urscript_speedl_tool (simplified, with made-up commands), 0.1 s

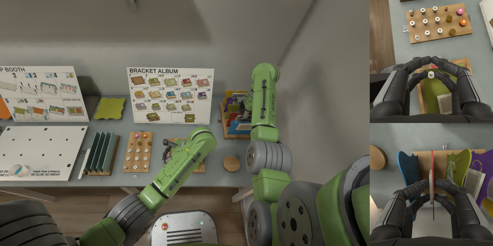R 287 660 469, 0 100 0, 0 0 100, 3, tips 18 -9 146, 18 10 146, -18 10 146, -18 -9 146. L -74 718 287, -54 84 11, 21 0 98, 0, tips 18 7 144, 18 -7 143, -18 -13 145, -18 13 146. Base. Head -5 57. Camera 795, 0 84 54, 100 0 0

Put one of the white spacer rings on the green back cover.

right: speedl(in_tool([0.000, 0.000, 0.000, 0.00, 0.00, 0.00]), a=5)
right: rq_move(255)
right: set_thumb([0.000, 0.000, 0.000])
right: set_index([0.000, 0.000, 0.000])
right: set_middle([0.000, 0.000, 0.000])
right: set_ring([0.000, 0.000, 0.000])
left: speedl(in_tool([-0.012, -0.001, 0.029, 0.00, 0.00, 0.00]), a=5)
left: rq_move(255)
left: set_thumb([0.000, 0.000, 0.000])
left: set_index([0.000, 0.000, 0.000])
left: set_middle([0.000, 0.000, 0.000])
left: set_ring([0.000, 0.000, 0.000])
set_base([0.000, 0.000, 0.00])
set_head([0.00, 0.00])
